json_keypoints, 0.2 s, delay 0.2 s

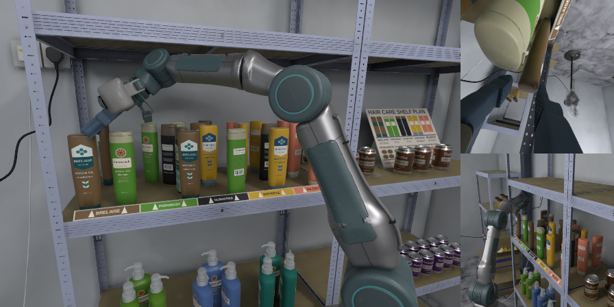R 431 566 1242, 0 76 -65, -100 1 1, 45. Base. Camera -295 408 1333, 93 -28 -22, -29 -96 1
{"arm": {"points": [431.3, 474.0, 1319.7, 463.9, 565.3, 1241.8, 399.1, 565.8, 1242.3]}, "base": [0.0, 0.0, 0.000]}

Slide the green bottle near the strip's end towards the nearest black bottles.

{"arm": {"points": [438.2, 414.4, 1335.8, 476.0, 511.7, 1266.3, 403.1, 512.9, 1266.6]}, "base": [0.0, -0.2, 0.000]}
